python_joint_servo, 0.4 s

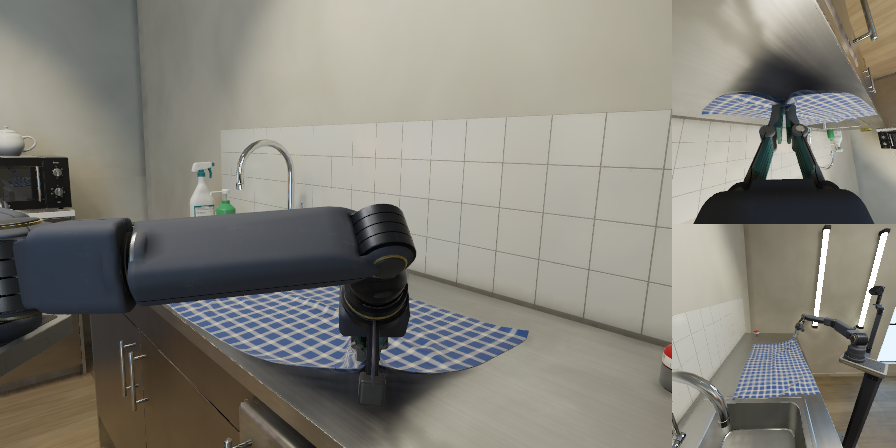R joints 46 87 93 62 -48 85 102, 637 -9 999, -4 67 -74, -100 -6 0, 3. Camera 641 -544 1247, -9 98 -17, 100 9 2
arm.servo_j([0.808, 1.523, 1.626, 1.077, -0.838, 1.483, 1.773])
arm.gripper.move(0.003)

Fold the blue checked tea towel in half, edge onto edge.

arm.servo_j([0.634, 1.244, 1.628, 1.089, -0.918, 1.650, 1.899])
arm.gripper.move(0.005)
